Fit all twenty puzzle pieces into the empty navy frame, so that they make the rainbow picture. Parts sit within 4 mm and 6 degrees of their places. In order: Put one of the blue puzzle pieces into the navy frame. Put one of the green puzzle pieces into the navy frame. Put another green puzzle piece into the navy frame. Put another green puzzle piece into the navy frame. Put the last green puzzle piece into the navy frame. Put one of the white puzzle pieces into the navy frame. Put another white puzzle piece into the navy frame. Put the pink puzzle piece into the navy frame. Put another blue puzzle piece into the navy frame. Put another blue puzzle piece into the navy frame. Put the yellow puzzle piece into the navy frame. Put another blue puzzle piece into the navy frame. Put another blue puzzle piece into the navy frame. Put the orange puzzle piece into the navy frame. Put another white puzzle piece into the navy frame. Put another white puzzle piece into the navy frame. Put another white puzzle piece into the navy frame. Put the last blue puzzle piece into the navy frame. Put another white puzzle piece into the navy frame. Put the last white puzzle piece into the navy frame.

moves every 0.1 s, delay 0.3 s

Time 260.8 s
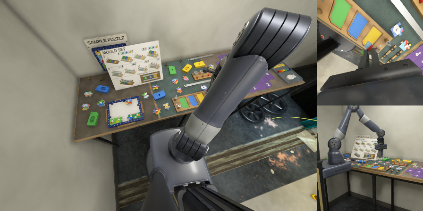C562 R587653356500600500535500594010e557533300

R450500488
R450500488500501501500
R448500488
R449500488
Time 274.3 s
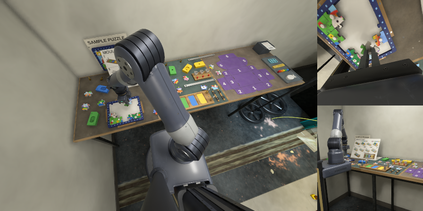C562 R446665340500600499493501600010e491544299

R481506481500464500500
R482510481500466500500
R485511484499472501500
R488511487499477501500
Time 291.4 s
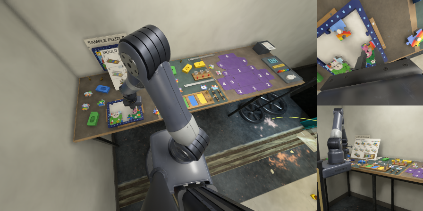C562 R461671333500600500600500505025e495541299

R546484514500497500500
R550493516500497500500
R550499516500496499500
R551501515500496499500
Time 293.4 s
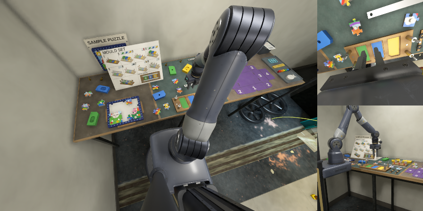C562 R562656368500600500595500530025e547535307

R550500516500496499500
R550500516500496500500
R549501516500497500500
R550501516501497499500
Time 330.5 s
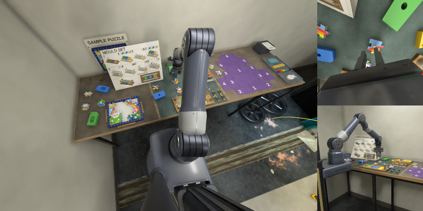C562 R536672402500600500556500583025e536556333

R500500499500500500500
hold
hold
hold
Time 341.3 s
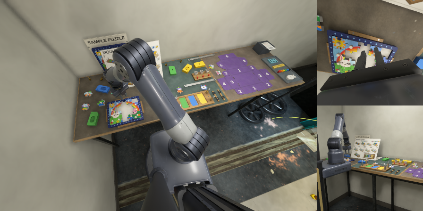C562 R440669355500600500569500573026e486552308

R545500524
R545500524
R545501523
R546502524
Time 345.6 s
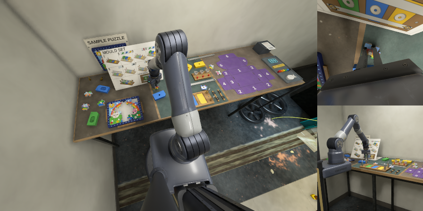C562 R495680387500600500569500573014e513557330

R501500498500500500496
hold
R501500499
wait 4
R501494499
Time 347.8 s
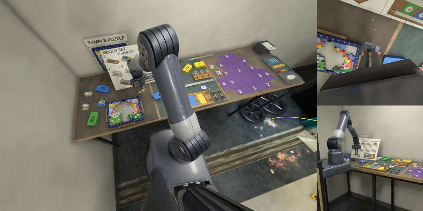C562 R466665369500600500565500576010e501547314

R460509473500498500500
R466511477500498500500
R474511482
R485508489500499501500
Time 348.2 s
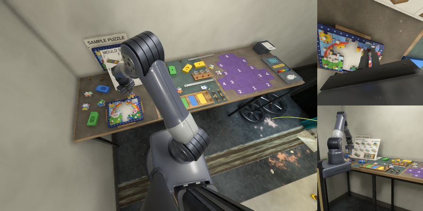C562 R446667356500600500563499578010e491549308

R493504494
hold
hold
hold
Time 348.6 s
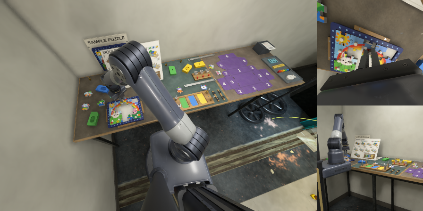C562 R434671349501600500561499579010e483553306

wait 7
R501502499
R501504499
R501507499
R501510499
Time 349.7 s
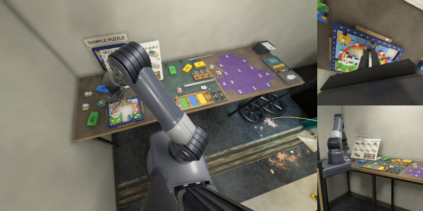C562 R434671348500600500561500579010e483554305

R501511499
R501509499
R501507498
R501506498
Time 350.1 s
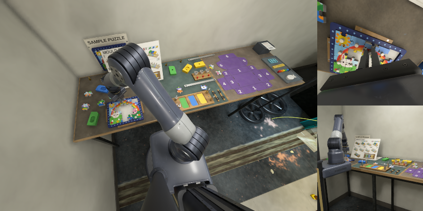C562 R433674348500600500561500579010e482555306

R501505499
hold
hold
hold
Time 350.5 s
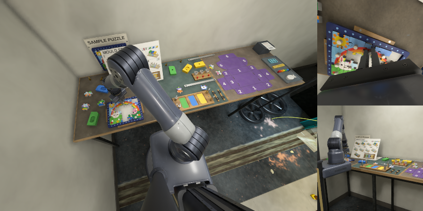C562 R433678348500600500561500579010e480557307

R501500499500500500516
hold
hold
hold
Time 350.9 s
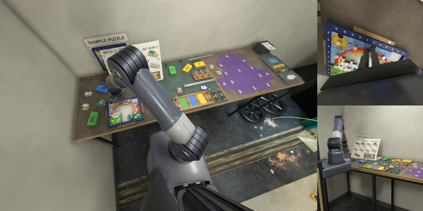C562 R433678348500600500561500579010e480557307

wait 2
R502497498
R502492498
R503484499
R507478501
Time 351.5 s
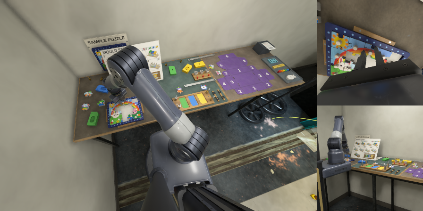C562 R433678348500600500561500579026e480557307

R516481503500501500500
R526489506
R537495509500501500500
R545499511500502500500
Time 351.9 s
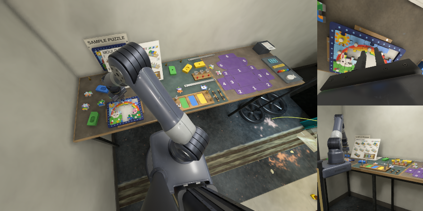C562 R435672349500600500561500579026e483553306

R548500511
R549500512500501500500
R550500512500502500500
R550500512
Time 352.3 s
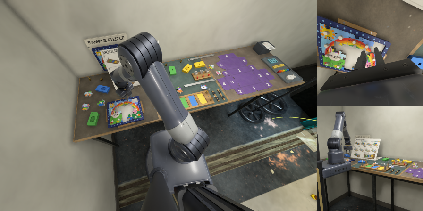C562 R450669353500600500562500578026e492548307

R549501512500502500500
R550501512
R550500512500502499500
R549500512
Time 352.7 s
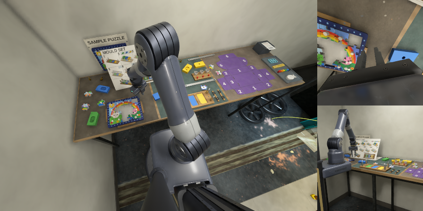C562 R471668359500600500564500577026e503543310

R549500512500502500500
R550500513
R549501512500501500500
R548501512500502499500
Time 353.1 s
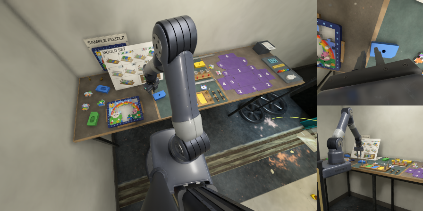C562 R492669365500600500566500575026e514541314

R549501512
R549502512501502500500
R549504512
R546506512500501499500
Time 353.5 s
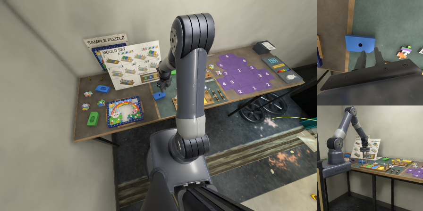C562 R514669371500600499568501573026e525541317

R539507510500501499500
R530507507
R518504504500501500500
R509502501
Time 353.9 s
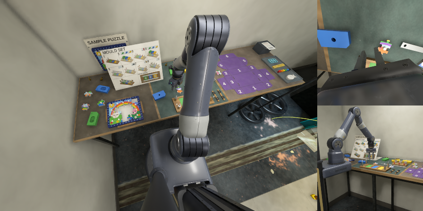C562 R535670376500600500570500572026e536543320

hold
R501501499
hold
hold
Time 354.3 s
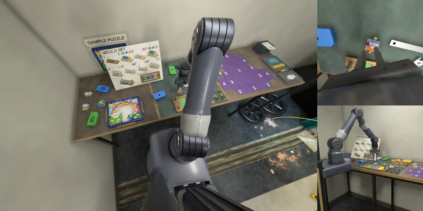C562 R544672379500600500571501571026e541545323

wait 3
R498500498
hold
hold
R501501499
hold
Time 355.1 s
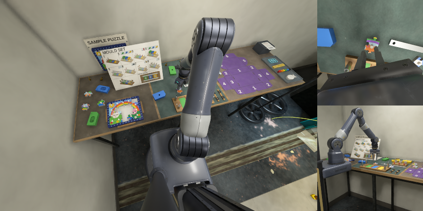C562 R544672379500600500570500571026e541545323

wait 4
R501500500
R502501502
R503504503
R503507503
R502514501
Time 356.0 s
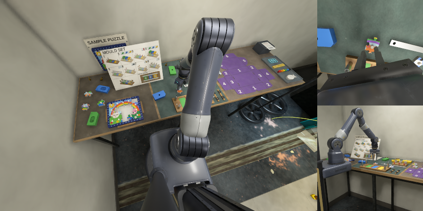C562 R544672379500600500570500571026e541546323

R500519499
R500516499
R500510499
hold
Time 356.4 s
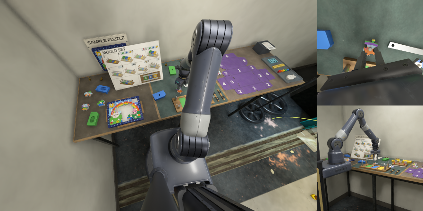C562 R545675381500600500570500571026e541548326

hold
R501501498500500500480
hold
R500501499
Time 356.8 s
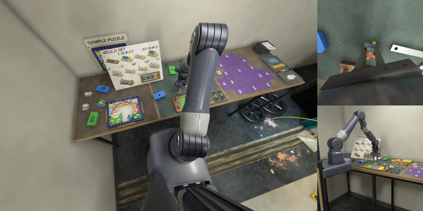C562 R545680381500600500571500571026e541551328

R500500499
hold
hold
R500500499501500500496
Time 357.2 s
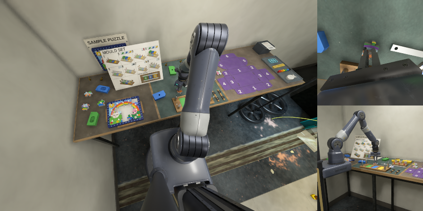C562 R545680380500600500571500571010e541551328

hold
R500501499500500500500
hold
hold
hold
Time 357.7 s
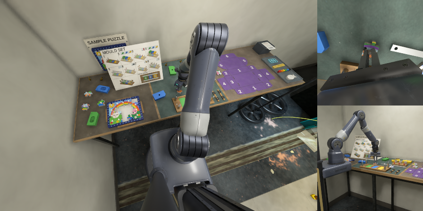C562 R545680381500600500571500571010e541551328

hold
R501494498
R500487498
R498475498
R495466497
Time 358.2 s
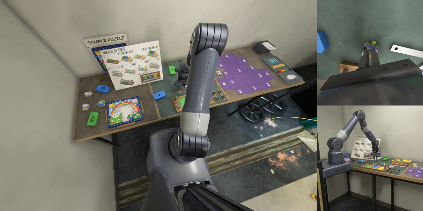C562 R545680380500600500571500571010e541551328

R486471493
R476483489
R466493485
R458498482
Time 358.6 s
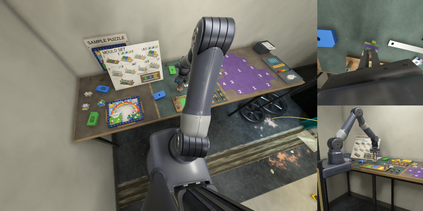C562 R543668380500600500570500571010e540545322

R454501480500499500500
R453501480
R453501481
R453500480
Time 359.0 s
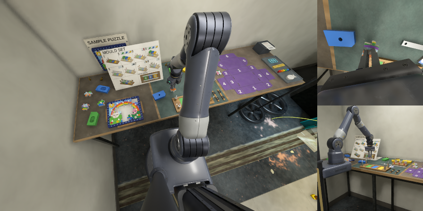C562 R527665373500600500570500571010e533540316

R452500479
R452500480
R452500480500499501500
R453501480
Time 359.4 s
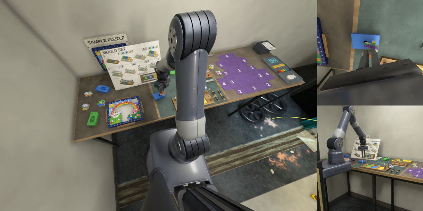C562 R506665365501600500570500571010e522538312

R453501480
R453500481
R453500481500499500500
R453501480
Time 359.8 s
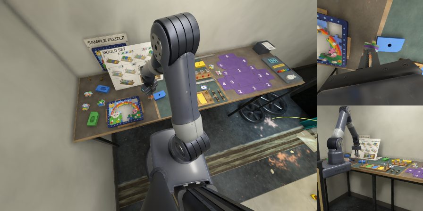C562 R484665356500600500569500572010e512538308

R453502480
R453502480
R454506481
R457510482
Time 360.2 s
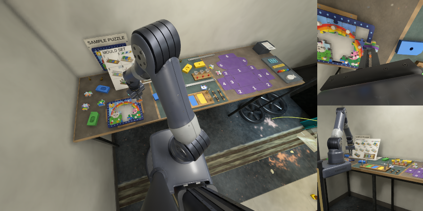C562 R463665348501600500569500573010e501540304

R463512484
R472511487500499501500
R484507492
R493504496
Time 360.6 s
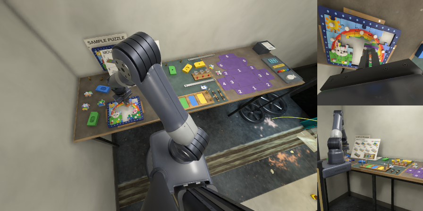C562 R443669340501600500569500573010e490545301

hold
hold
R501499499
hold
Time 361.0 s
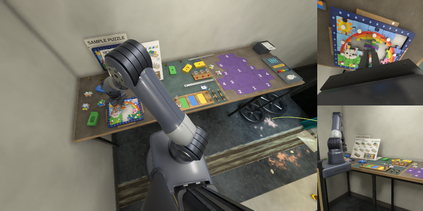C562 R436671338500600499568500573010e484549300

R501500499
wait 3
R502500499
hold
R502500499
hold
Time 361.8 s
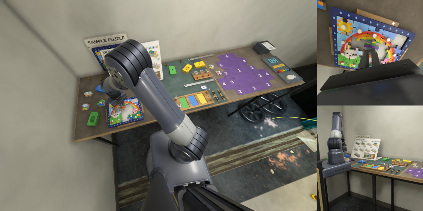C562 R436671338500600499568500573010e484549300

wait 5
R501502499
R501504499
R501508499
R501510499
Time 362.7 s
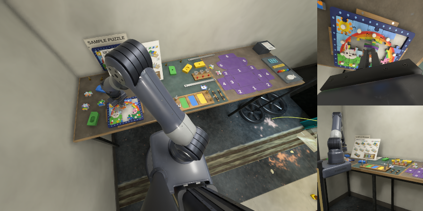C562 R436671338500600500568500573010e484549300

R501510499
R502509498
R501508499
R501506499
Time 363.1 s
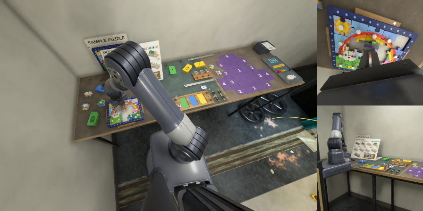C562 R436675338500600499568500573010e483551301

R501504499
hold
R501501499
R501501499
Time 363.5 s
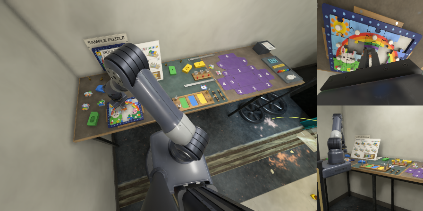C562 R437678338500600500568500573010e481553302

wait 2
R501501499501501500516
hold
R501500498500500500500
hold
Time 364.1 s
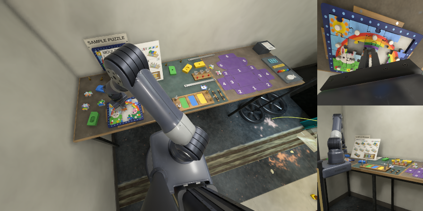C562 R436678338500600500568500573010e481553303

R501500499
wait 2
R501497499
R502492499
R504483500
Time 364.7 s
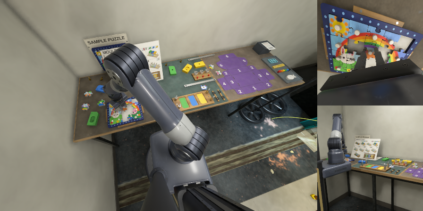C562 R436678338500600500568500573026e481553302

R507478501500501500500
R516482503500503500500
R527489506500504500500
R537495510500506500500
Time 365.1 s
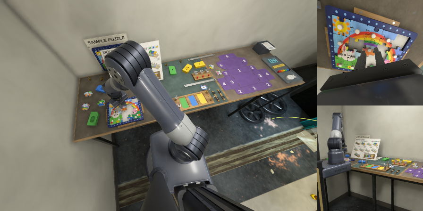C562 R437673338500600500569500573026e483551301

R546499512500508500500
R550500513501508500500
R552500513501508500500
R551500513500508500500
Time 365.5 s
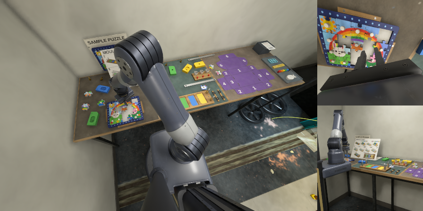C562 R450669342500600500574500567026e491545301

R551501514500508499500
R551501514500508499500
R551500514500508500500
R551500514500509500500
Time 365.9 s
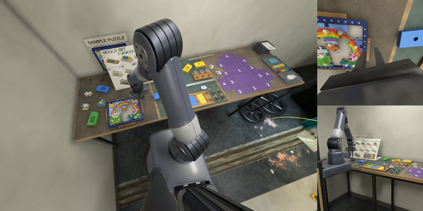C562 R472669348499600500582501557026e502540305

R551500514500509499500
R550500514500508499500
R551501513500508500500
R551501514501508500500
